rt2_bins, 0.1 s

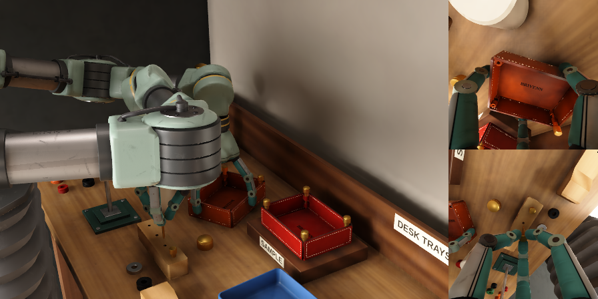R 415 20 100, 0 0 -100, -99 -17 0, 8, tips 0 -12 146, 11 6 146, -11 6 146. L 563 162 32, -2 -11 -99, 4 99 -12, 121, tips 0 73 147, 54 -31 150, -60 -36 149. Base. Camera 275 -928 686, 24 87 -43, 96 -29 -4

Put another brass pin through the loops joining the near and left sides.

0 128 128 129 128 128 128 255 128 128 128 128 128 128 128 128 128 128 128 128 128 128 128 64 128 128 128 128 128 128 128 128 128 128 128 128
